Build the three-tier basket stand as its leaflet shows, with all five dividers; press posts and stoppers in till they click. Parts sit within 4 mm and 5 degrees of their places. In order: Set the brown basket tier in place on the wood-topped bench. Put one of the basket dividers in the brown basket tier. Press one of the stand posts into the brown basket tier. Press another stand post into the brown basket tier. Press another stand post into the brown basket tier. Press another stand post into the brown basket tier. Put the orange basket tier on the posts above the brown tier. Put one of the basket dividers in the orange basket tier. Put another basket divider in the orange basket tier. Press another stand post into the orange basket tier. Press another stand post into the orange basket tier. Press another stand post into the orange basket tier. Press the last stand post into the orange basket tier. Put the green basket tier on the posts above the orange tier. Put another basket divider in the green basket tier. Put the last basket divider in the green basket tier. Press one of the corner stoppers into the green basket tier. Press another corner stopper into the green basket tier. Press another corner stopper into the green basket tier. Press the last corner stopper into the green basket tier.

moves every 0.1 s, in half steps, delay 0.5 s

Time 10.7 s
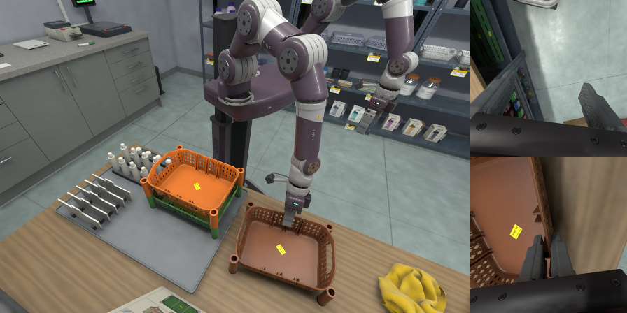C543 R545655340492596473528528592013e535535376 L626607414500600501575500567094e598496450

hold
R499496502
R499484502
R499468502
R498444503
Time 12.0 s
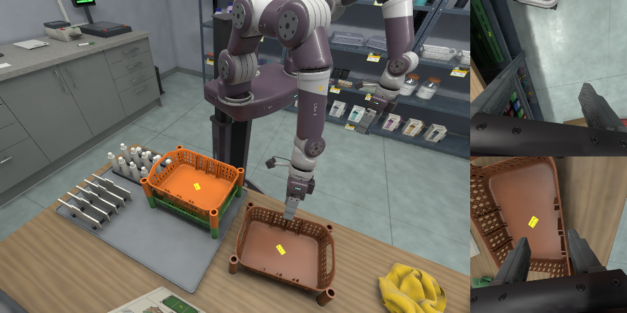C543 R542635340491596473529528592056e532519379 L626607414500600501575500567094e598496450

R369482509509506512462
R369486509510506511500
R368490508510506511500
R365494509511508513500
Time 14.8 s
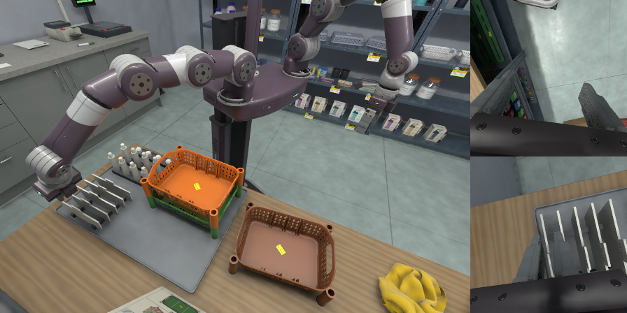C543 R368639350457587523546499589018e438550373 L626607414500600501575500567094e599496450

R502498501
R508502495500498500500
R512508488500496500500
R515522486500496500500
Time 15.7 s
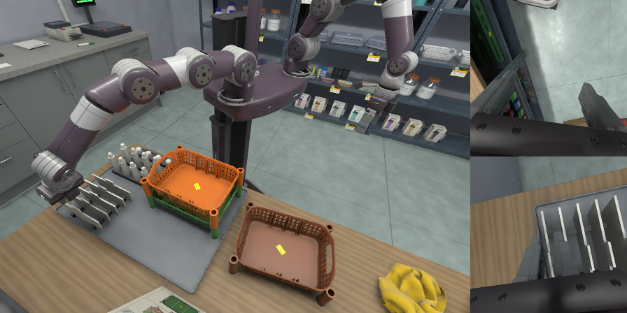C543 R369641348456587523545500589018e439552372 L626607414500600501575500567094e599496450

R501510503
hold
hold
R501498503500500500482
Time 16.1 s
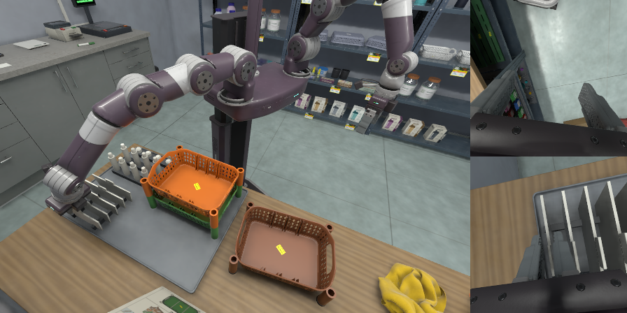C543 R371651346455587522543500590018e440562371 L626607414500600501575500567094e599496450

hold
R501496503
hold
hold
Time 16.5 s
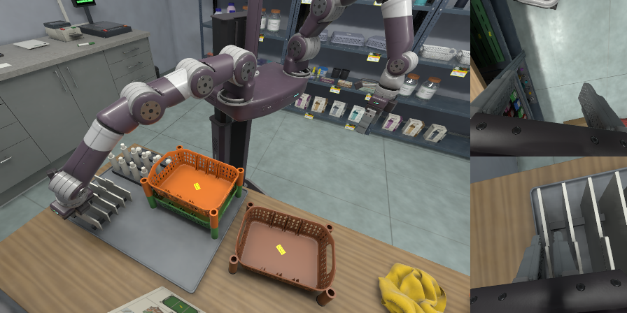C543 R371655346455586522543500590018e440566371 L626607414500600501575500567094e599496450

hold
hold
hold
R503496502
hold
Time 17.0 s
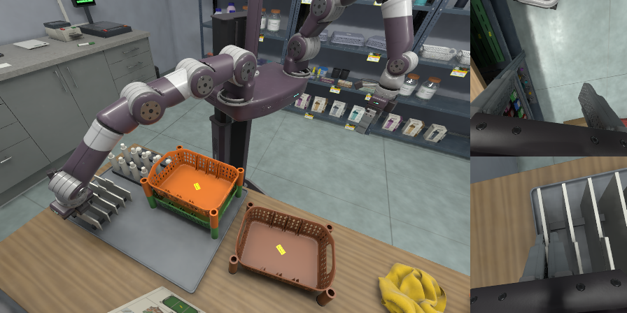C543 R370655346455586522543500590007e440566371 L626607414500600501575500567094e599496450

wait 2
R501484503
R504470500
R519452491500496500500
R538440478500490500500
R570442460501484498500
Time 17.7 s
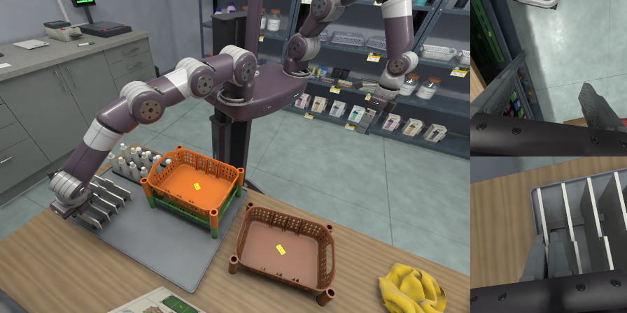C543 R371655346455586522543500590007e440565371 L626607414500600501575500567094e599496450

R597452446501478498500
R613462439501472498500
R618468442501468498500
R618474444499466497500
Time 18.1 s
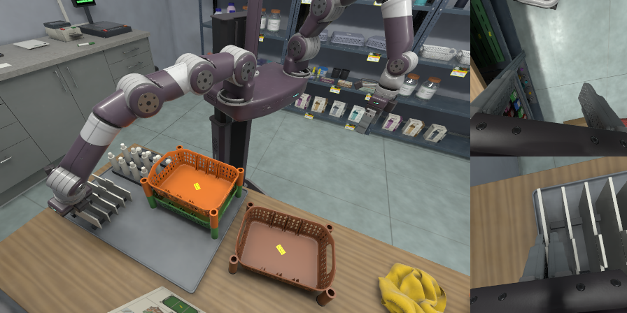C543 R373647344454586520541501591007e442553369 L626607414500600501575499567094e599496450

R622476446499462497500
R623478452501460498500
R626480456501458498500
R628482459501458498500e569460485 Le499500502
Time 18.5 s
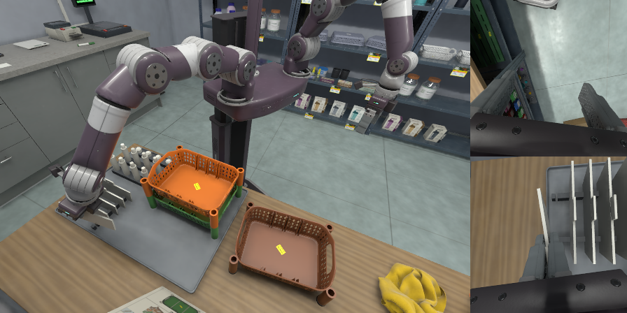C543 R391639334451586513526500596007e451540364 L626607414500600501575499567094e599496450

R631484463501456498500
R633486467499454497500
R632486473499454497500
R633484479500454500500
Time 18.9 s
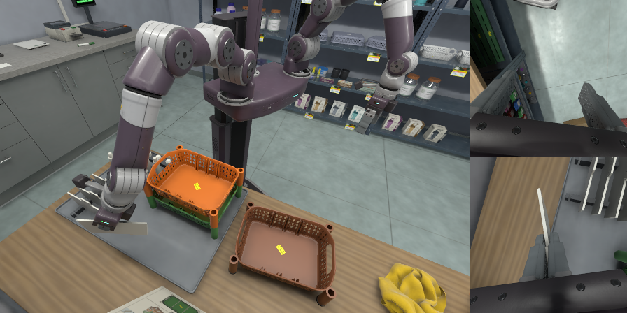C543 R416633321449586499499500600007e466528359 L626607414500600501575499567094e599496450

R635486484500454500500
R637488488501454498500
R638490490501456498500
R638490498501458498500
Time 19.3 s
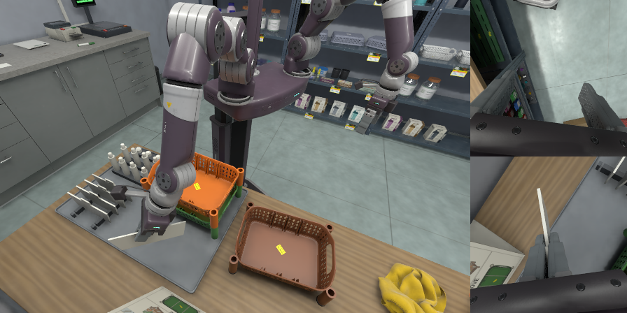C543 R444630313453586483467500594007e481520357 L626607414500600501575499567094e598496450

R638492502499458497500
R636494506499460497500
R636496513500462500500
R636500517500466500500
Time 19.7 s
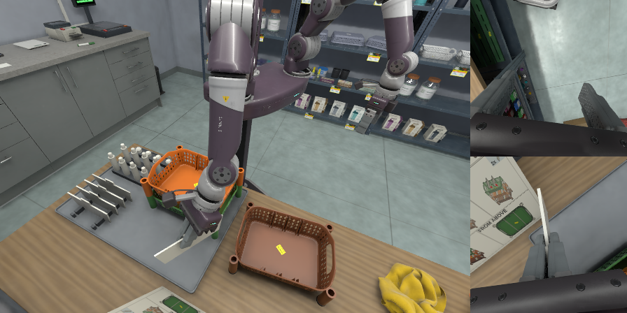C543 R473627308460586468437500578007e497516359 L626607414500600501575499567094e598496450

R632508520501468498500
R613518520501474498500
R589524518499480497500
R553526513
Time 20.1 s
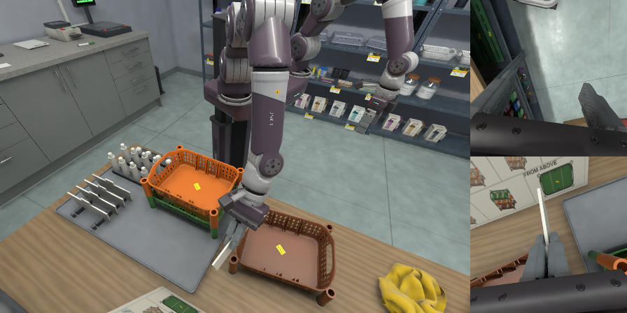C543 R502626308472586458417500555007e512514363 L626607414500600501575499567094e598496450

R524524507498496499500
R505514503500498500500
hold
hold
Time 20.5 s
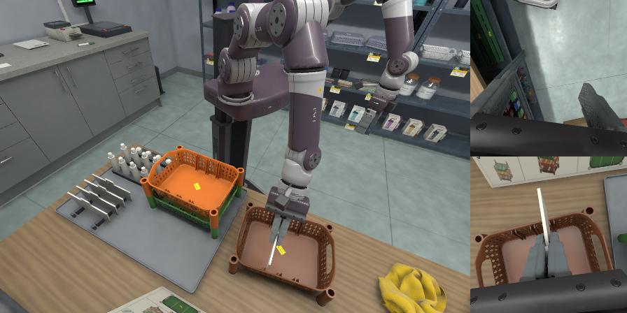C543 R530628311482587453406499535007e527515366 L626607414500600501575500567094e598496450

hold
hold
hold
R497500501
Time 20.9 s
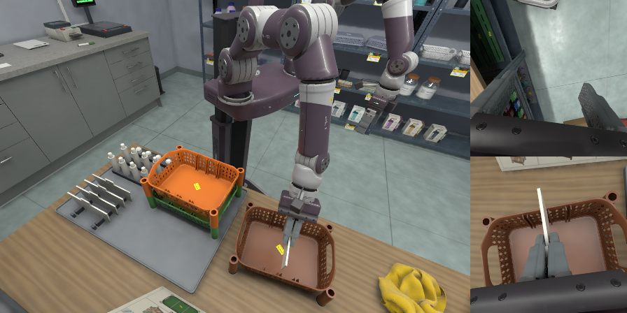C543 R537633312485587452405500530007e531520366 L626607414500600501575500567094e598496450

hold
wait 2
R499500502
R500504500
R499508497
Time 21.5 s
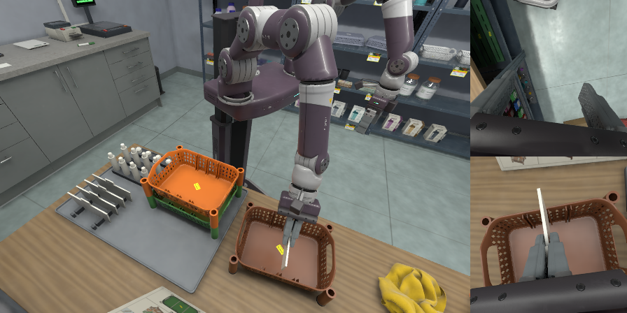C543 R537633312485587453405500530007e531520366 L626607414500600501575500567094e598496450

R499508497
R500508500
R500508504
R500508504
R500508504500500500500
R500508504e508506491 Le500502500
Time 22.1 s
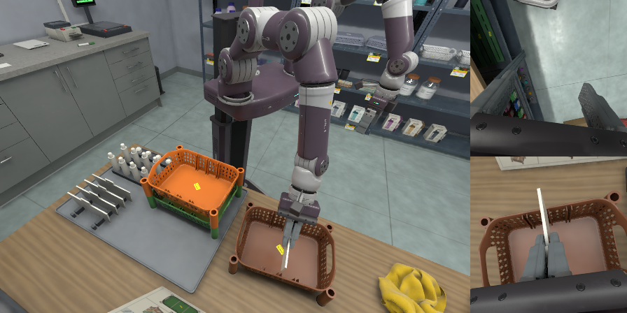C543 R537634312485587452405500530007e531521365 L626607414500600501575500567094e598496450

R500508504
R500510504
R500510504
R501508505
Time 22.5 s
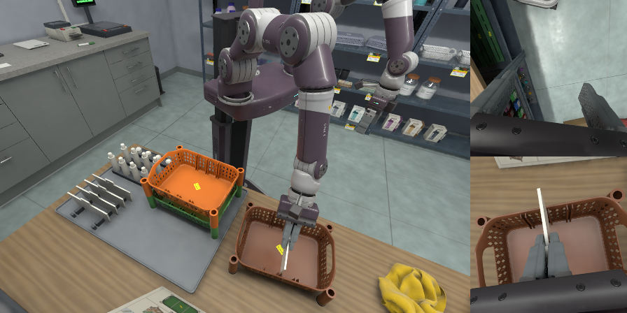C543 R537637312485587452405500530007e532523365 L626607414500600501575500567094e598496450

R501508505
R500508504
R500510504
R500510504
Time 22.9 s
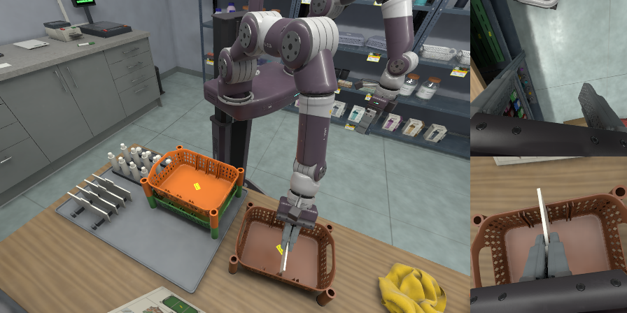C543 R537639312484587453405500530007e533525363 L626607414500600501575500567094e598496450

R500508504
R500508504
R501510505
R501508505
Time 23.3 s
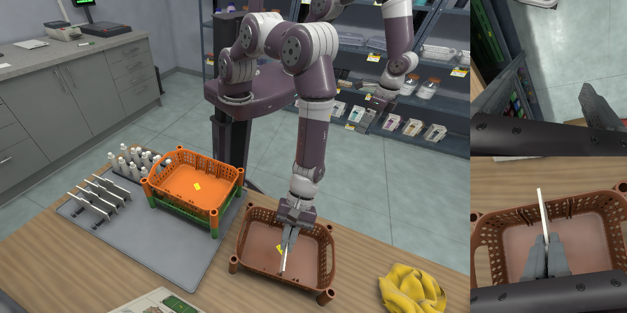C543 R537642313485587453405500530007e533527363 L626607414500600501575500567094e598496450

R500508504
R500508504
R499508506
R499506506
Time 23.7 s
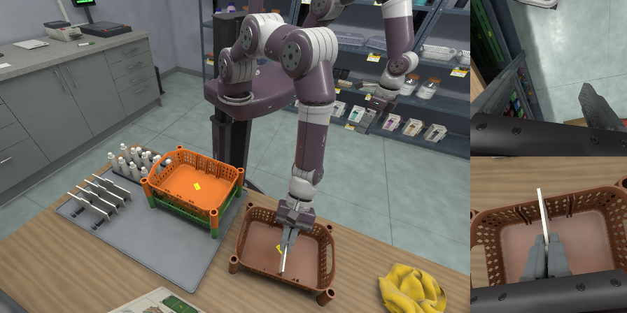C543 R537644313485587453405500530007e534529363 L626607414500600501575500567094e598496450

R500504504500498500500
R498504503500496500500
R498504503
R499506502
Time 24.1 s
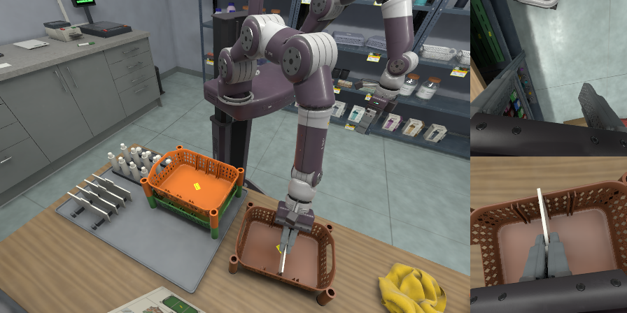C543 R537647313484587452405500530007e534531363 L626607414500600501575500567094e598496450

R499508502500500500500
R499508502
R501508503
R501508503
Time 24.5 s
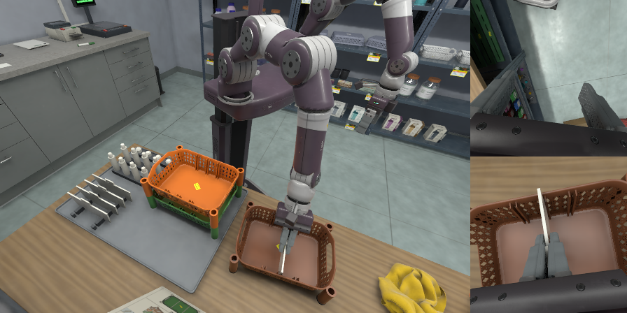C543 R537648314485587452404500529007e534533362 L626607414500600501575500567094e598496450

R499508502
R499508502
R499508502
R499508502
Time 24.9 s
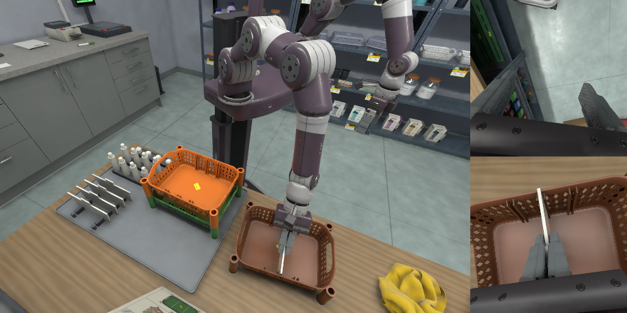C543 R537650314485587453404500529007e534534362 L626607414500600501575500567094e598496450

R499510502
R499498502
hold
hold
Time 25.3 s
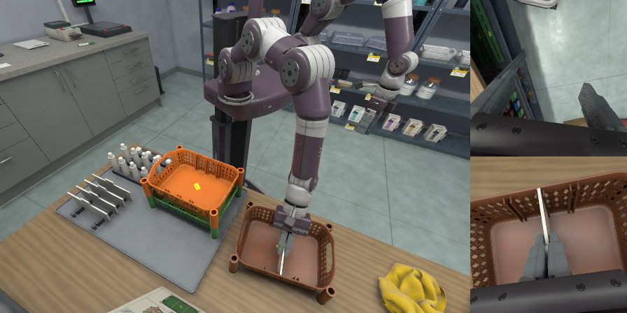C543 R537653314485587453404500529007e535537362 L626607414500600501575500567094e598496450

hold
hold
hold
R499498502500500500510
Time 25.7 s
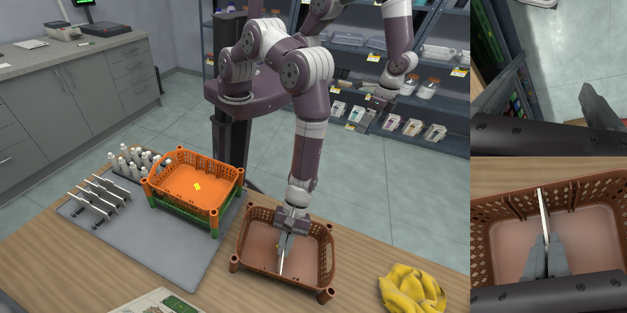C543 R537653314485587452404500529007e535537362 L626607415500600501575500567094e598496450

R499498502500502500500
hold
hold
hold
R499490502
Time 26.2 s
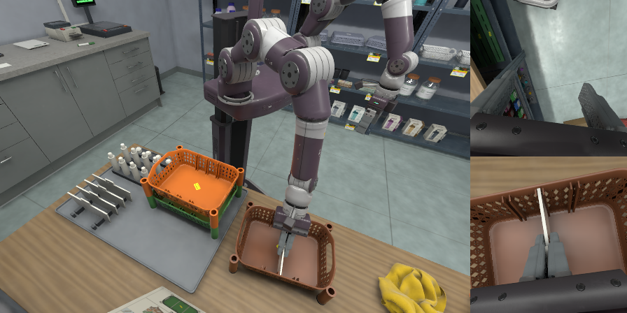C543 R537653314485587452404500529007e535537362 L626607414500600501575500567094e598496450

R499478502
R496454502
R492426505
R471412518500508500500
R440406535503516499500
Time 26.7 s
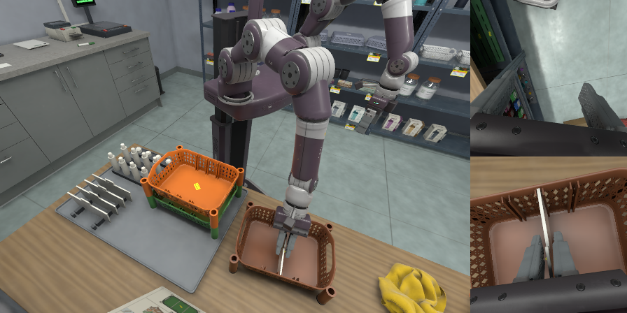C543 R537653314485587453405500530017e535537361 L626607414500600501575500567094e598496450

R412418548504526500500
R391438559504534500500
R382458563504540500500
R375468566505544499520
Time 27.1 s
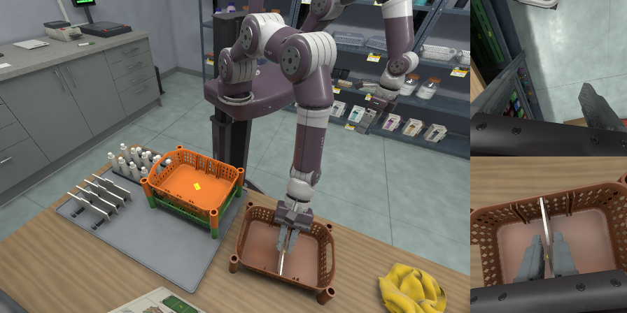C543 R537644314485587452405500530017e533529364 L626607414500600501575500567094e598496450

R376478569505546499500
R374484572505550499500
R375488570504552498500
R374492572504554498500
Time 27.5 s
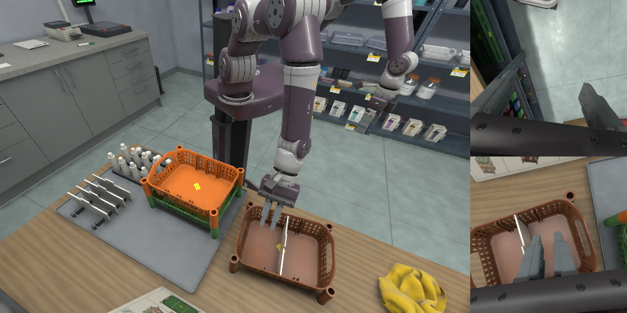C543 R520627323478588457411500546017e523511371 L626607414500600501575500567094e598496450

R376494573504554498500
R375496575504556498500
R375500575504558498500
R379502572502556497500e415498506 Le499500502
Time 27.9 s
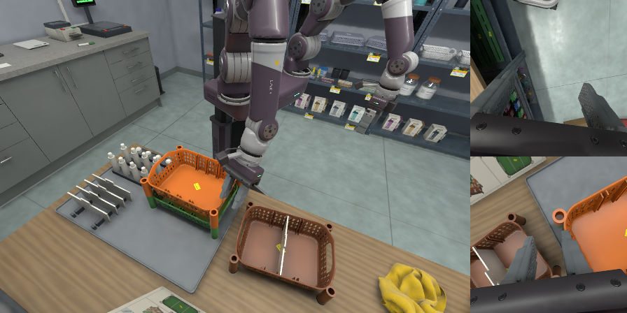C543 R494621338468590469431500573037e509503376 L626607414500600501575500567094e598496450

R378502574502556497500
R380502574502554497500
R380506574502554497500
R381506572499552497500
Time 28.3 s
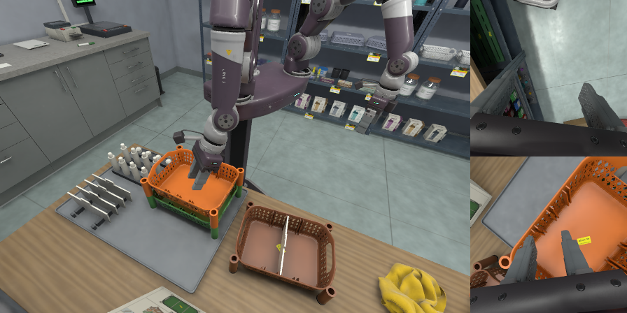C543 R467620353462591485465501594037e493500380 L626607414500600501575500567094e598496450

R381508572499550497500
R381512572499548497500
R385518569500542500500
R383526568500540500500
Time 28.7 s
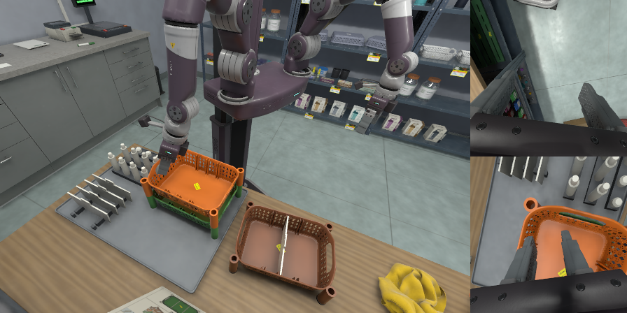C543 R441621368464593502506500600037e473500383 L626607414500600501575500567094e598496450

R400534560498534499500
R421542548498524499500
R448542530499514502500
R475534515
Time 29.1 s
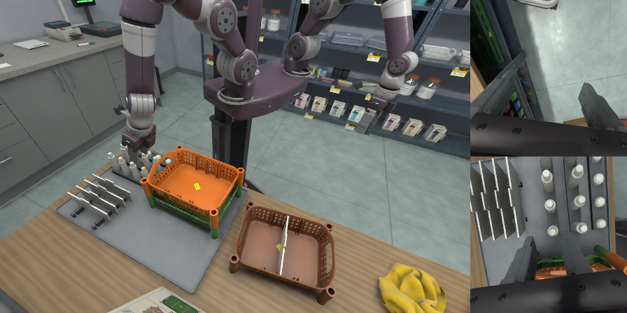C543 R416623383471595514542500591037e454504390 L626607414500600501575500567094e598496450

R492520505501502503500
hold
hold
hold
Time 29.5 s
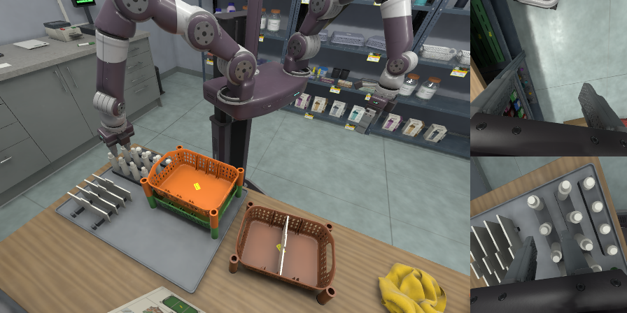C543 R395631395477595519563499578037e438514397 L626607414500600501575500567094e598496450

R502500501
R502508501
R501516498
R502532497
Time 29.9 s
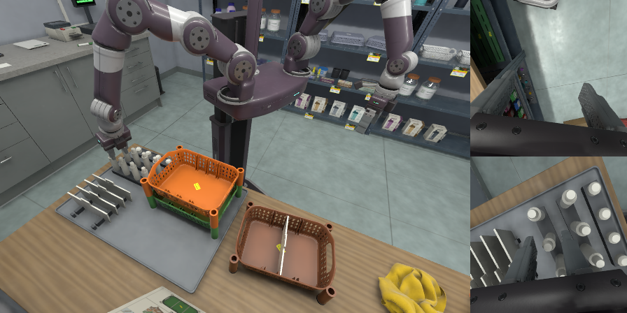C543 R392637397477595520565500576037e435520397 L626607414500600501575500567094e598496450

R503548495
R500554496
R500552500
R501538503
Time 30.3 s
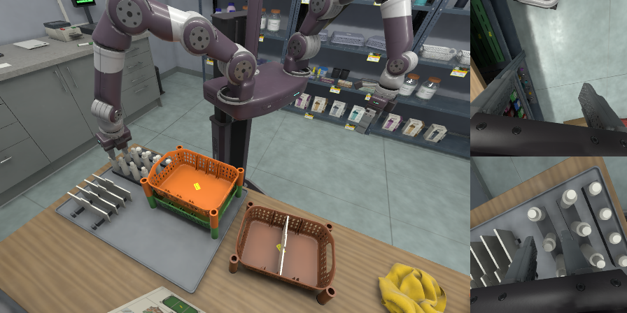C543 R392637397476595520565500576037e435520397 L626607414500600501575500567094e598496450

R502522504
R502508501
hold
hold
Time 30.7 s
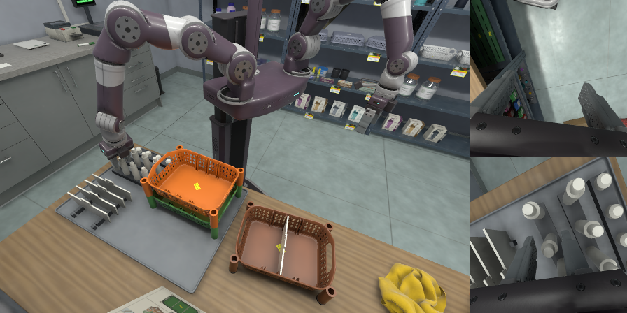C543 R392647396477595520565500576037e432529395 L626607414500600501575500567094e598496450

R502498501500500500462
hold
hold
hold
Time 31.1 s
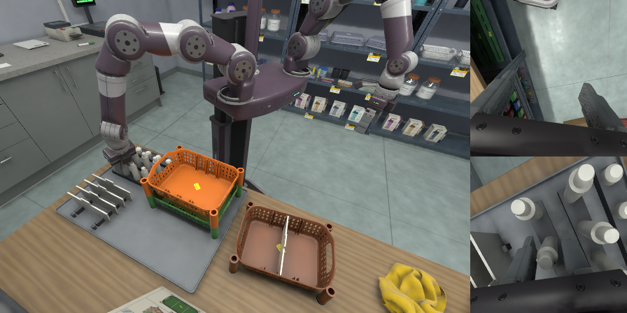C543 R392653396477595520565500576037e430534395 L626607414500600501575500567094e598496450

hold
hold
hold
hold
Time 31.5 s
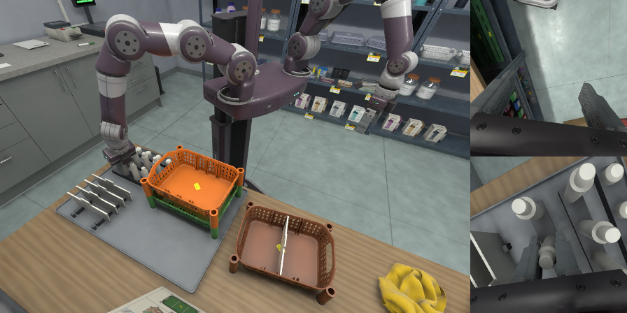C543 R392653396477595520565500576022e430534394 L626607414500600501575500567094e598496450

R503498502
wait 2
R502486501
R502470501
R503444499
R508420498500498500500
R516398489500496500500
R527386478501492498500
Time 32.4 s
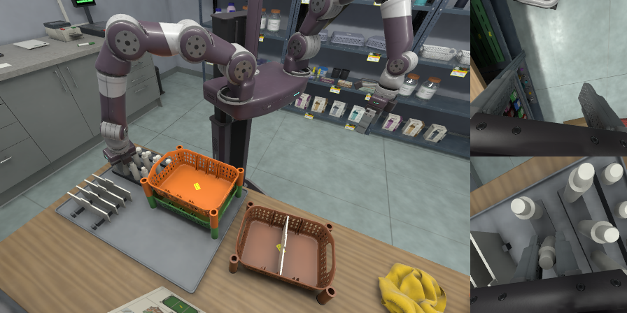C543 R392653396476595520565500576022e430534394 L626607414500600501575500567094e598496450

R544390461501486498500
R558404444501482498500
R573428431501476498500
R585446422499468497500
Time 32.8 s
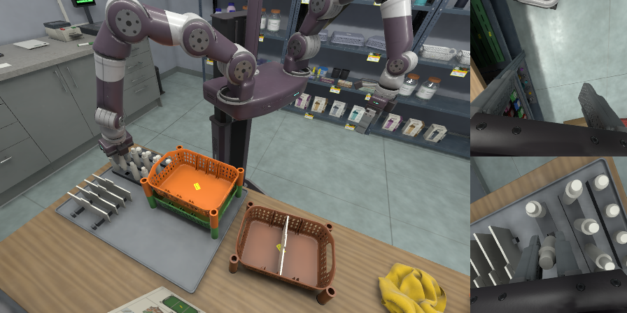C543 R393639395476595520564501577022e434524395 L626607414500600501575499567094e598496450

R592468419499464497500
R595484417499462497500
R598492416499458497500
R602498416499454497500
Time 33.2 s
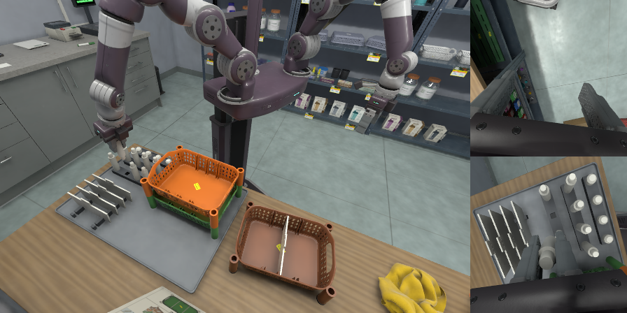C543 R402617385473595517555500584022e448505394 L626607414500600501575499567094e598496450

R606502418499452497500
R607502421498452499500
R606500423498452499500
R610500423499450497500
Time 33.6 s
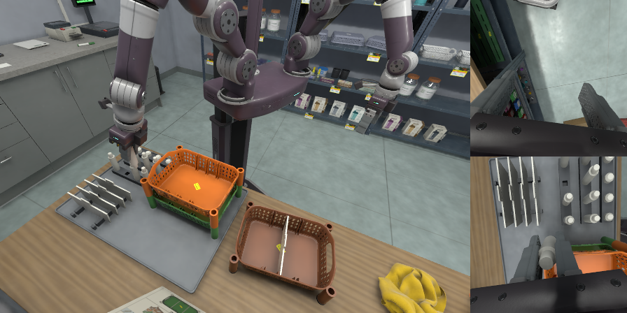C543 R422611367470595510530500595022e463497388 L626607414500600501575499567094e598496450

R611502426499448497500
R610502428499448497500
R612502431499448497500
R613504434499448497500
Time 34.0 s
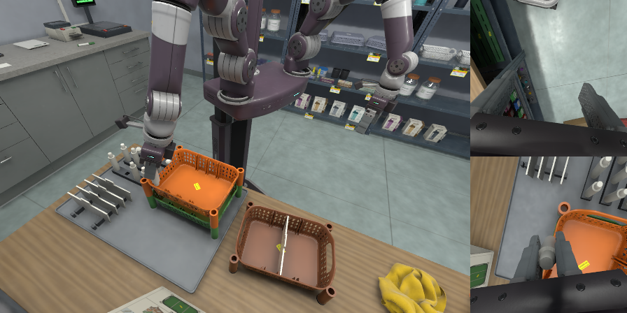C543 R444611349468595499495499600022e476495380 L626607414500600501575499567094e598496450

R617504434498448496500
R615504438497448498500
R619504440498448499500
R621506441499450497500
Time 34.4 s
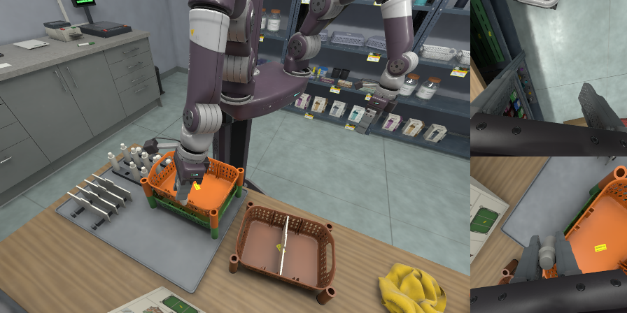C543 R467611332471595488459498591022e489496374 L626607414500600501575499567094e598496450

R622508442499450497500
R621508444498452499500
R620510450498454499500
R621512453499456497500
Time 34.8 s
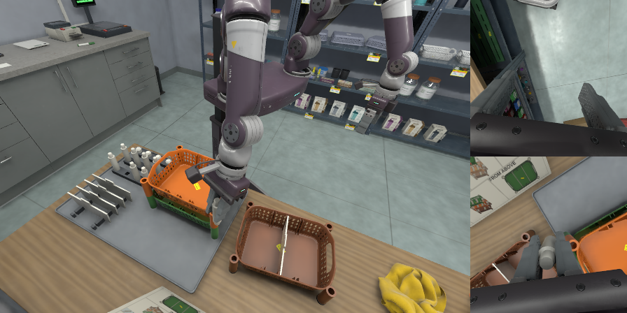C543 R491613318478595478427499569022e501499369 L626607414500600501575499567094e598496450

R624514455499458497500
R623518456499460497500
R621526460497462498500
R616534464497466498500
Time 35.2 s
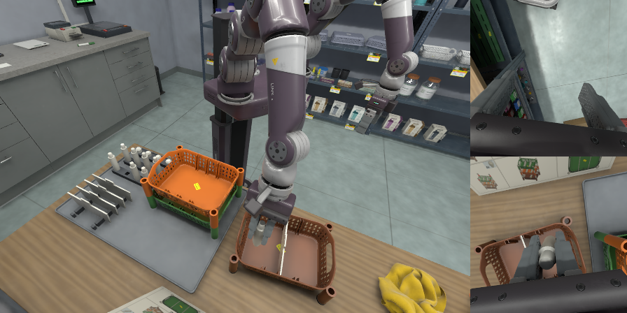C543 R517615305487595472408498539022e513505364 L626607414500600501575499567094e598496450

R595542472498474499500
R572546480499482497500
R544540489498490496500
R515528497
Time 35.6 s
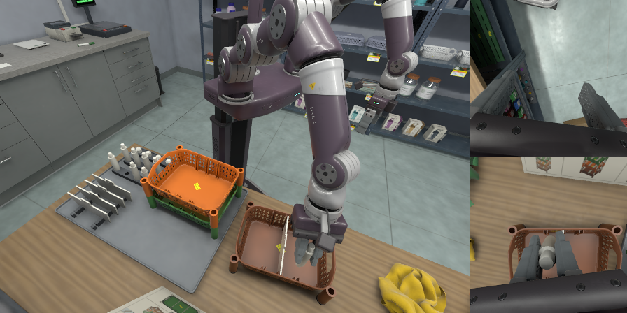C543 R543619295496595470400499509022e525515360 L626607414500600501575499567094e598496450

R503514502498498499500
hold
hold
hold
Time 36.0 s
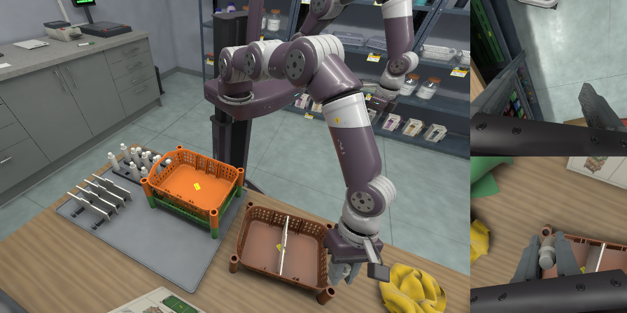C543 R562629289502595470400499492022e535530356 L626607414500600501575500567094e598496450

R500500500
R502502497
R501504494
R501504494
R500506496
